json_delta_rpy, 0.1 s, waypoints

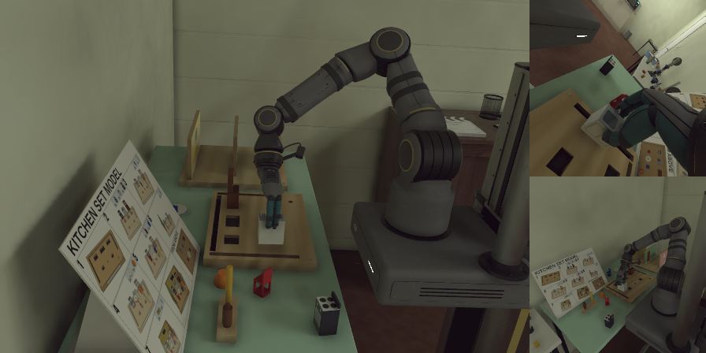R 368 -30 86, 0 0 -100, 0 100 0, 29, tips 12 18 104, 18 59 105, 4 60 105. Base. Camera 449 933 621, -6 -91 -41, -100 3 6

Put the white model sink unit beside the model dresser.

{"arm": {"position": {"x": 12.0, "y": -17.0, "z": 2.3}, "rotation": {"roll": 0.1, "pitch": -0.5, "yaw": -11.9}, "grip": 0.18, "thumb": {"thumb_x": 0.9, "thumb_y": 15.7, "thumb_z": -3.9}, "index": {"index_x": -0.7, "index_y": -10.5, "index_z": -2.9}, "middle": {"middle_x": 0.2, "middle_y": -5.6, "middle_z": -1.5}}, "base": {"forward": 0.1, "left": 0.8, "turn_left": 0.0}}
